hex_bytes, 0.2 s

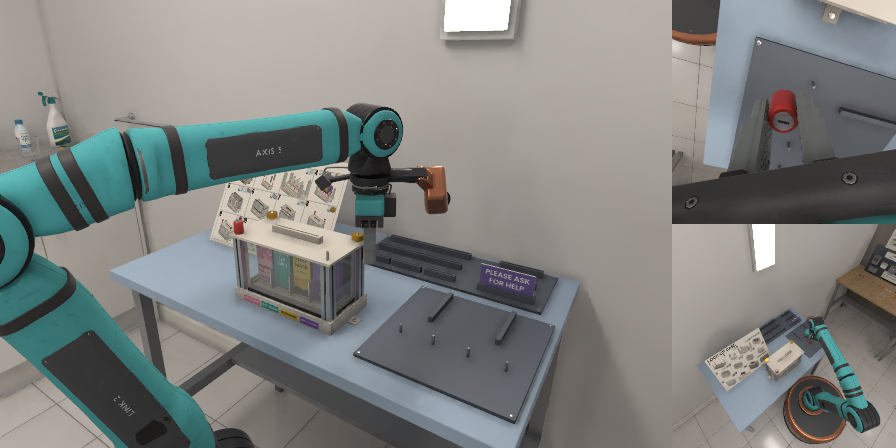R 58 359 751, 1 100 -1, 9 1 100, 21. Base. Camera 1377, 0 37 93, 100 1 0

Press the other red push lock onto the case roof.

9BE8E87358017F87E3FFF800800800
